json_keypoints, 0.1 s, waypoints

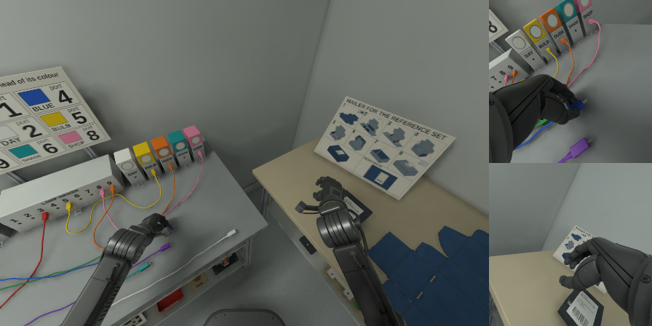R 466 -232 1015, 52 2 -85, 76 -48 45, 21, tips 13 22 104, 20 56 106, 5 57 105, -8 34 56, -18 33 50. L 397 273 875, 11 -23 -97, -90 -44 0, 7, tips 13 -30 104, 19 -50 105, 6 -50 105, -8 -34 48, -18 -34 44. Base. Head 0 48. Camera 130 0 1513, 67 0 -74, 0 -100 0
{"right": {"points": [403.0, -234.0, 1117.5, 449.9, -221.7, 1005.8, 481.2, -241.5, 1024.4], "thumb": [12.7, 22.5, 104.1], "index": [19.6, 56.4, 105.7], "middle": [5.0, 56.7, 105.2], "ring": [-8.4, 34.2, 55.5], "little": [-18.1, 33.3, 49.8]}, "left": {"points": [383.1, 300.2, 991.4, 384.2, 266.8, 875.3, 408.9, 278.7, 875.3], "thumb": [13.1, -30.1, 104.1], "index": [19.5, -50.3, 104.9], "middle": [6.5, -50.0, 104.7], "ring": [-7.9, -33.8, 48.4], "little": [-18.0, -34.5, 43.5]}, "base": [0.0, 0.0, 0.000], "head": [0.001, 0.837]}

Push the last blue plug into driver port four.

{"right": {"points": [402.0, -233.6, 1117.3, 449.2, -221.3, 1005.7, 480.3, -241.3, 1024.4], "thumb": [12.7, 21.7, 104.7], "index": [19.6, 56.7, 105.8], "middle": [4.9, 56.9, 105.3], "little": [-17.5, 33.4, 49.1]}, "left": {"points": [383.3, 310.4, 1019.6, 387.7, 278.5, 903.5, 405.7, 287.2, 903.6], "thumb": [14.1, -48.1, 97.1], "index": [18.5, -41.3, 101.9], "middle": [4.5, -39.9, 100.6], "ring": [-8.0, -34.9, 47.2], "little": [-17.8, -34.5, 43.3]}, "base": [0.0, -0.3, -0.001]}
